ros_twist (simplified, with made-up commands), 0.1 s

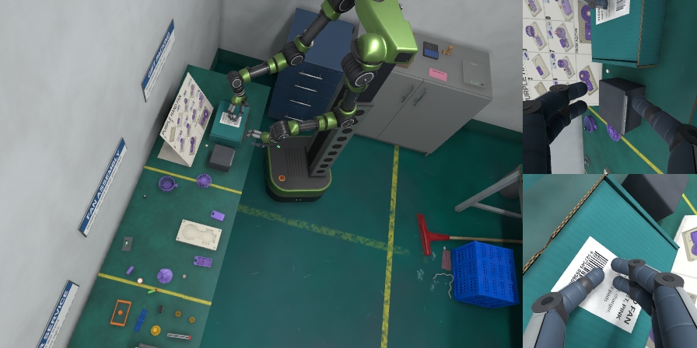R 551 48 894, 23 58 -78, 82 32 48, 8, tips 0 -15 147, 12 10 146, -12 10 147. L 475 233 970, 74 -32 -59, -54 23 -81, 50, tips 0 34 145, 12 -33 146, -12 -33 146. Base. Camera 734 1246 2666, -16 -42 -89, -99 7 14

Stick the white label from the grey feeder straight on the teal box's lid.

right_twist: {linear: {x: -0.017, y: 0.004, z: -0.025}, angular: {x: 0.00, y: 0.00, z: 0.00}}
right_gripper: {position: 0.007}
right_thumb: {thumb_x: 0.000, thumb_y: 0.015, thumb_z: -0.007}
right_index: {index_x: 0.000, index_y: 0.000, index_z: 0.000}
right_middle: {middle_x: 0.000, middle_y: 0.000, middle_z: 0.000}
left_twist: {linear: {x: -0.003, y: -0.002, z: 0.002}, angular: {x: 0.00, y: 0.00, z: 0.00}}
left_gripper: {position: 0.050}
left_thumb: {thumb_x: 0.000, thumb_y: 0.000, thumb_z: 0.000}
left_index: {index_x: 0.000, index_y: 0.000, index_z: 0.000}
left_middle: {middle_x: 0.000, middle_y: 0.000, middle_z: 0.000}
cmd_vel: {linear: {x: 0.000, y: 0.000}, angular: {z: 0.00}}
